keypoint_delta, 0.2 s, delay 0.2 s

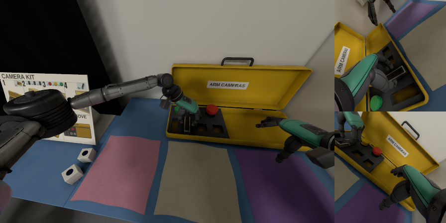R 331 339 204, -2 98 21, -2 -21 98, 96, tips 15 -12 123, 21 106 124, 4 106 125, -13 107 122, -28 104 102. L 81 389 340, -1 100 1, -99 -1 14, 36, tips 15 -21 124, 24 -72 125, 6 -72 125, -10 -41 66, -21 -39 59. Base. Head 8 30. Camera 1207, -2 69 73, 100 3 0

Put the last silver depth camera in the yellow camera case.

R500500500t500500500i500500500r500500500 L480472491504501498496501500t500500500i500501500m500500500l500500500 B500500500 E500500
